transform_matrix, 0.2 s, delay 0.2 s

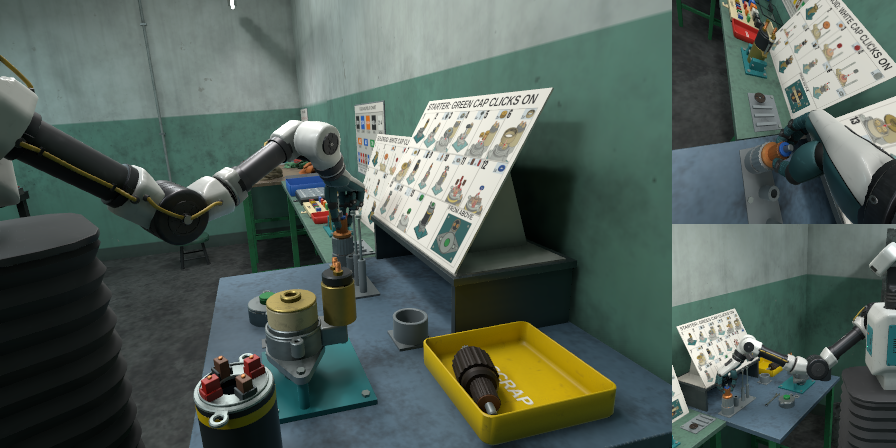R 656 -105 118, -1 0 -100, 93 37 -1, 19, tips 15 31 124, 24 66 125, 5 63 125, -10 43 56, -22 42 51. Base. Camera 56 -832 361, 60 75 -25, 77 -64 -7
matrix: -0.372 0.928 -0.010 0.656 0.928 0.372 0.000 -0.105 0.004 -0.009 -1.000 0.118; gripper: 0.019; thumb: 0.015 0.031 0.124; index: 0.024 0.066 0.125; middle: 0.005 0.063 0.125; ring: -0.010 0.043 0.056; little: -0.022 0.042 0.051
base: 0.000 0.000 0.000

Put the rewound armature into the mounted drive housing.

matrix: -0.371 0.929 -0.006 0.656 0.929 0.371 0.000 -0.105 0.002 -0.005 -1.000 0.166; gripper: 0.004; thumb: 0.019 0.061 0.111; index: 0.021 0.049 0.119; middle: 0.005 0.049 0.118; ring: -0.010 0.042 0.056
